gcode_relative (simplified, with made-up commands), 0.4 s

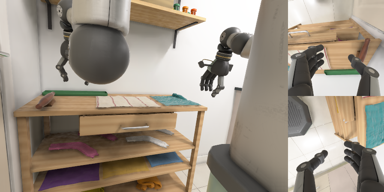R 406 -214 941, 29 0 -96, 96 -1 29, 43, tips 0 -31 145, 23 30 146, 0 30 146, -23 30 146. L 421 378 953, 30 0 -95, -1 100 -1, 65, tips 0 43 145, 23 -40 146, 0 -40 146, -23 -40 146. Base. Camera -198 210 1014, 97 -18 -19, -16 -98 8

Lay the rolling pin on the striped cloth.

T1 G91 G1 X1.0 Y0.3 Z-0.1 A0.0 B0.0 C0.0 S44.0
T2 G91 G1 X1.4 Y-0.2 Z-0.5 A0.0 B0.0 C0.0 S65.5
M100 (base) 74.7 11.9 3.9
